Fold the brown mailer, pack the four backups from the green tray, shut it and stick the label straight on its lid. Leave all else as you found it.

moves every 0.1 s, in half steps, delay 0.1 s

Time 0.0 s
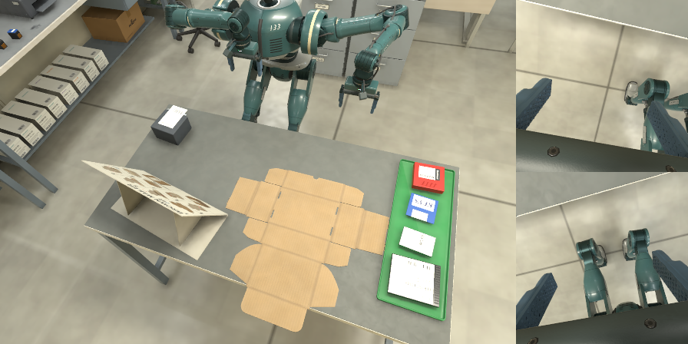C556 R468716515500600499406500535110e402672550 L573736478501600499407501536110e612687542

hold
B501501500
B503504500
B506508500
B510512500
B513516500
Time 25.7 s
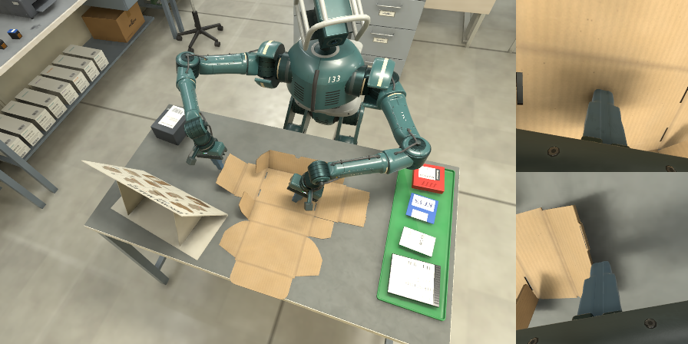C556 R442754425521598493407522531000e415693501 L511763394466593510411465529000e603713404

R552486480489500468500
R532520486491500476500
R511556493494500482500
R520556491494500482500
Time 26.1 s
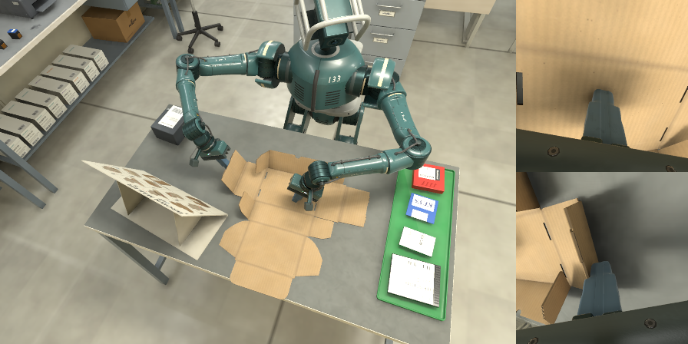C556 R452753422543589485416546528000e414697503 L511763394466593510411464529000e603713404

R536540487496500484500
R548516482501498494500
R554490481506498509500e515474464
R546452481504500516500e519452469
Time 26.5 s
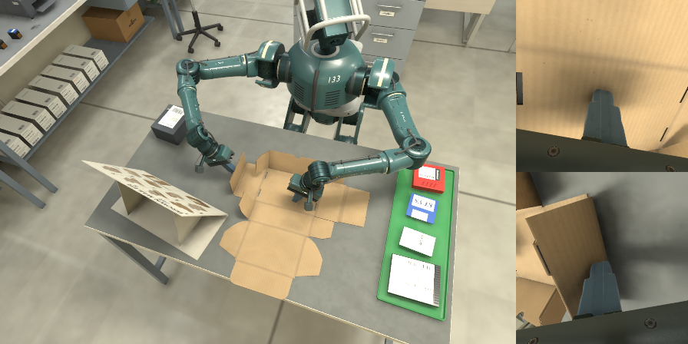C556 R459757420550585485419552526000e413701501 L511763394466593510411464529000e603713404

R549454481504502516500
R557466479506500518500
R561474476506500520500
R567486475506500520500
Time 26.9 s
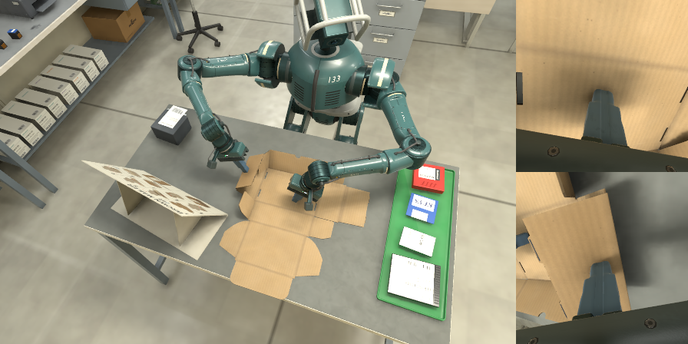C556 R470747416538592488413540528000e418691493 L511763394466593510411465529000e603713404

R568500473506500520500
R564516476507500519500e555466435
R556524478507500519500
R532502486506498513500
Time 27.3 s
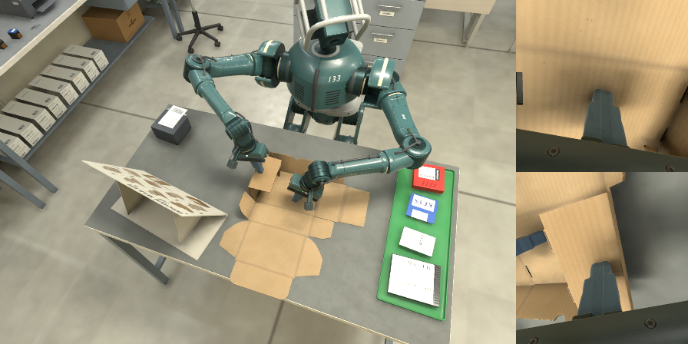C556 R483743412524597491408525530000e429682480 L511763394466593509411464529000e603713404

R507470492505498508500
R497436498501500505500
R497418498501500505500
R497416498503500507500e524460507
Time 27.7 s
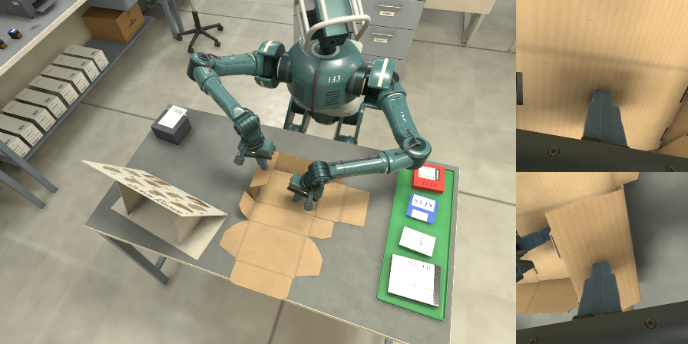C556 R486734411517598494406518531000e435677476 L511763394466593510411464529000e603713404

R505426496
R533470485498500492500
R559522472494500480500
R559556468494500480500
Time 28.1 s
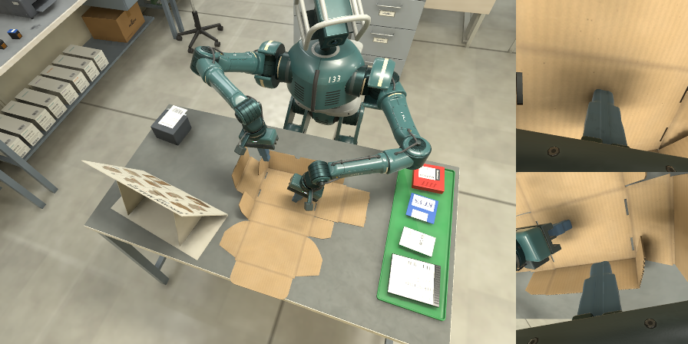C556 R491723409520598493407521531000e439671476 L511763394466593510411464529000e603713404

R546574474496500484500e498534476
R525594485496500491500e494536480
R506608494e489540484
R497604498e489540487
